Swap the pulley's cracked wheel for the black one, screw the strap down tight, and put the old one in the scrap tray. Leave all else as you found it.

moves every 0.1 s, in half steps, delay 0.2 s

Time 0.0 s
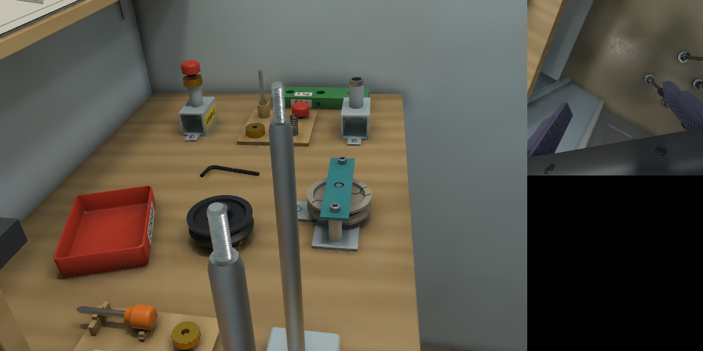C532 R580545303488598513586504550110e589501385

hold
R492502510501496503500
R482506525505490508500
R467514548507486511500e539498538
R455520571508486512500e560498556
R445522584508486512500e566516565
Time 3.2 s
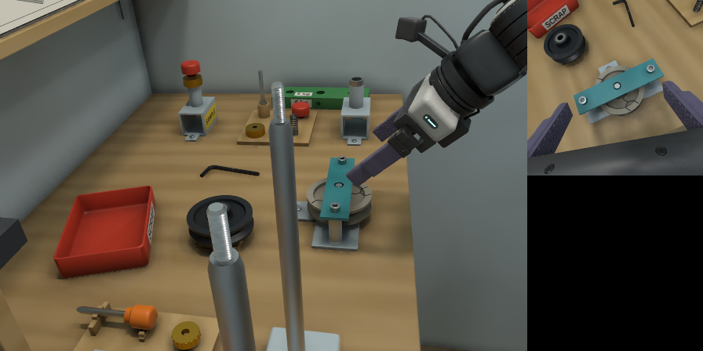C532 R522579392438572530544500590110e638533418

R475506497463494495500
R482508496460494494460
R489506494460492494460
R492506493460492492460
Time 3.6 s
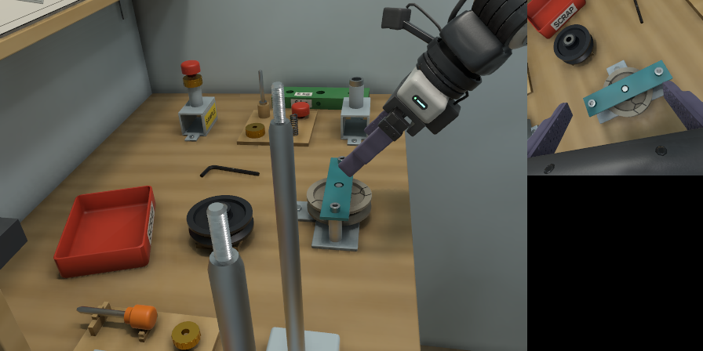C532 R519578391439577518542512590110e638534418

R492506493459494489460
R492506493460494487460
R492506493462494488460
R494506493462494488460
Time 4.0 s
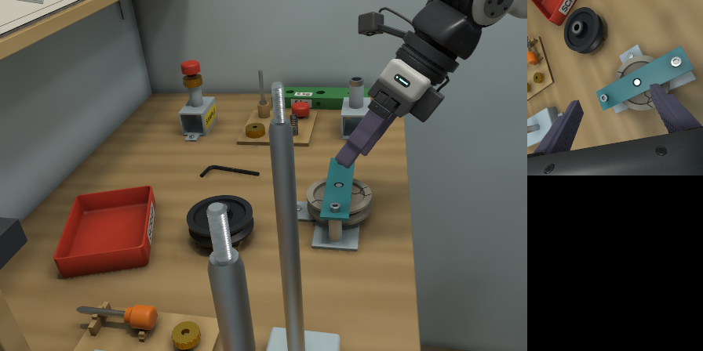C532 R517579390443582492539535585075e637540418

R494504493462494486500e477524492
R493504495463494484500e466520489
R493504495463492484500e462520488
R494506493464492482500
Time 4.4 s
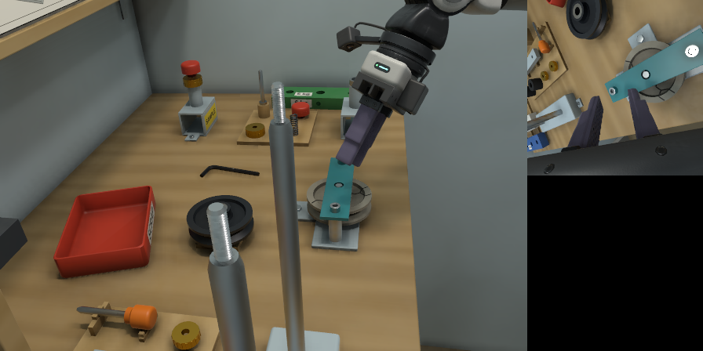C532 R516580388452581467540554574028e633546416

R496504494465492480500
R496502494465494480500
R497502497465516468500
R498502499464548446500e484486496
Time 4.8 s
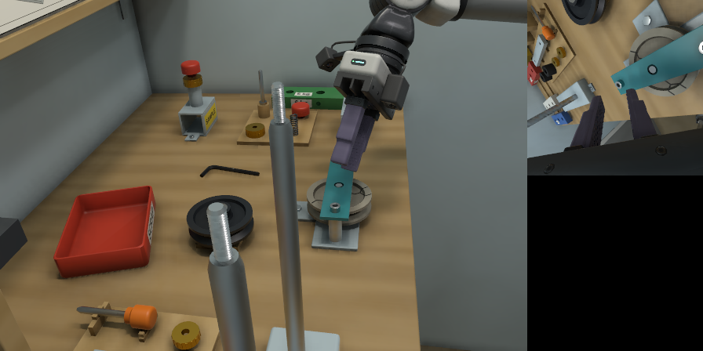C532 R515581387464575444544567561028e625550413

R500500500466570430500
R499500502466580425500e502470507
R500500500466580424500
R500500500466580424500e504468506
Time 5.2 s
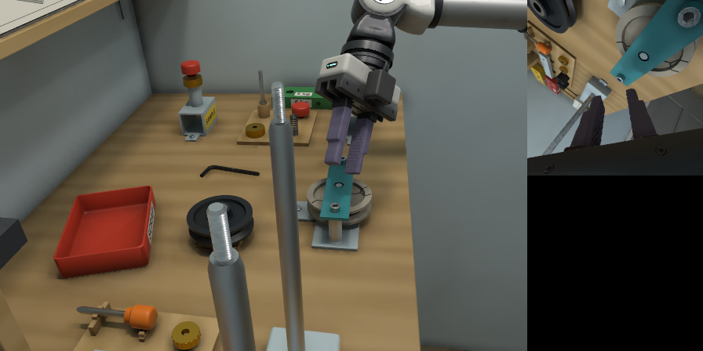C532 R514581387471569434577558527028e621549412

R500500500466580424500
R500500500466580424500e505468504
R500500500466580425500
R500500500466580425500e503464503
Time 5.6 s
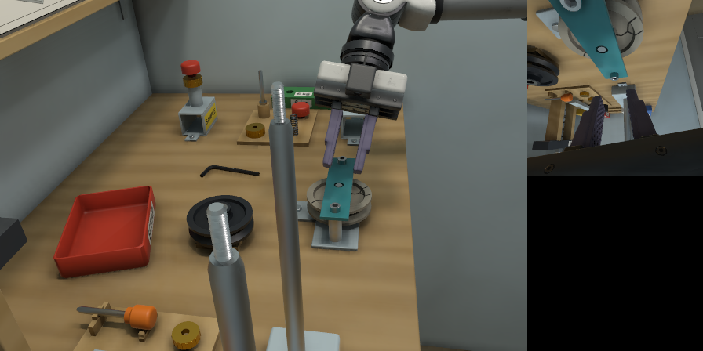C532 R514581387470570435594508467028e621543413

R500500500465580423500
R499500502465580423500e496460500
R500502500466580424500
R502500501466580425500
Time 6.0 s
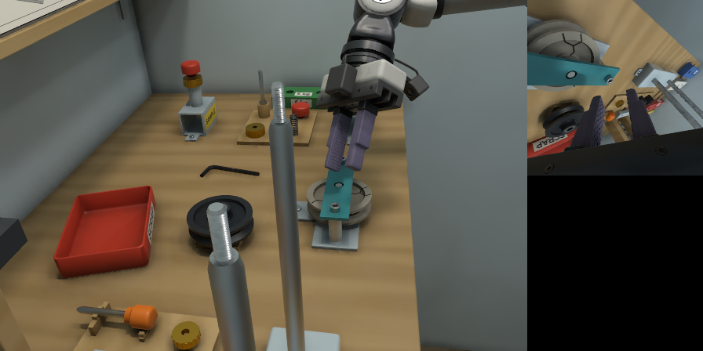C532 R514581387470569435551454428028e621536414

R502498501466580425500e502488501
R501500503466580425500e497502501
R498500499465580423500e496502499
R500502500465580423500e496494499
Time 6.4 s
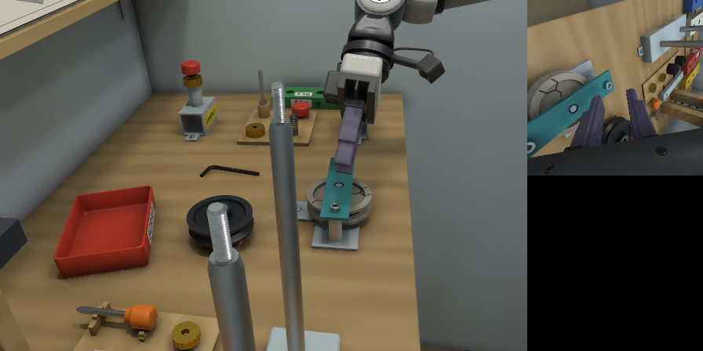C532 R514581387470570435476428435028e621530414

R500500500466580425500e502498501
R500498500466580425500e504508501
R500500500466580425500
R500502500466580424500e500502500
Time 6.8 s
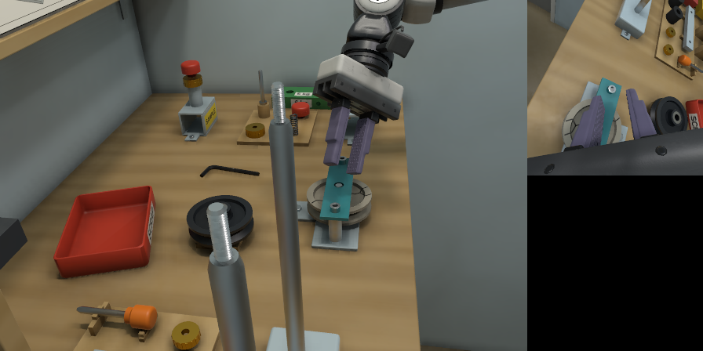C532 R514581387470570435416448483028e621530413

R500500500475560442500
R500500500487530472500
hold
hold
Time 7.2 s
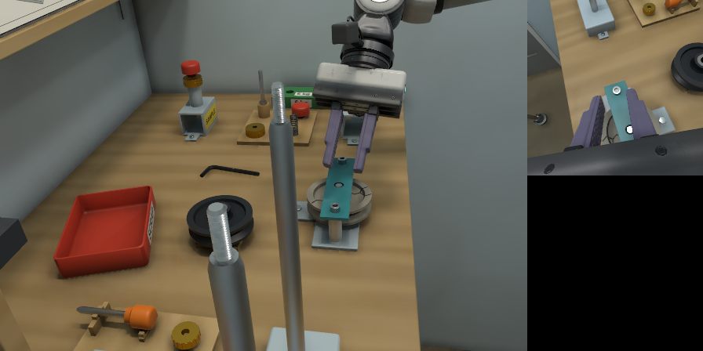C532 R514581387471570435408497538028e621530413

hold
B504500500
B514500500
B529500500
R497504501498500499500 B543500500
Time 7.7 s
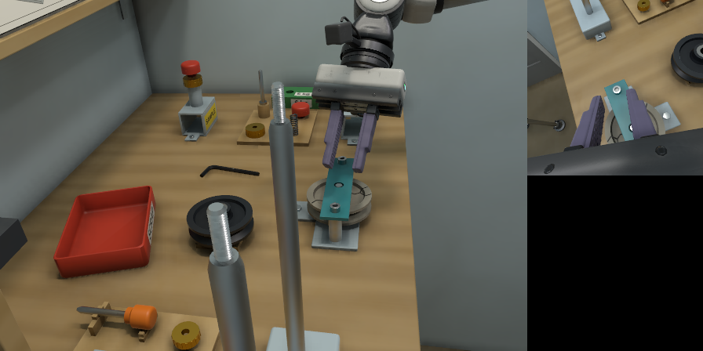C532 R514581387470570435409500541028e620530414

B554500500
B561501500
B565501500
B564501500
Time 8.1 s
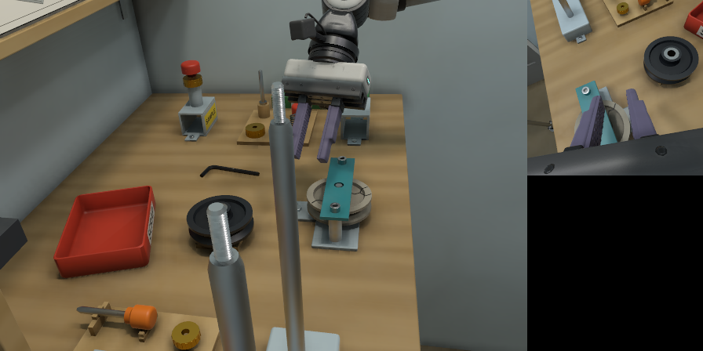C532 R501581396470569434409500541028e608530423

B560500500
B551500500
B540500500
B527500501
